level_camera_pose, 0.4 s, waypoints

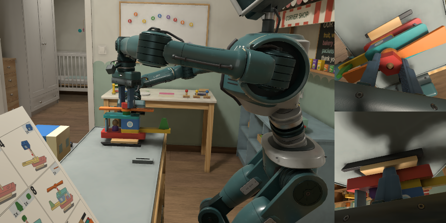R -141 344 1085, -4 75 -66, 100 2 -3, 0. L -143 233 1038, 1 100 -1, -74 1 67, 34. Base. Camera 391, 1 24 97, 100 -3 0
R465586521496575434600502497000 L464558509501600499426501567034 B500500500

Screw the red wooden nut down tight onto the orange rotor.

R465587521497576435600502497000 L465559510501600498512501599000
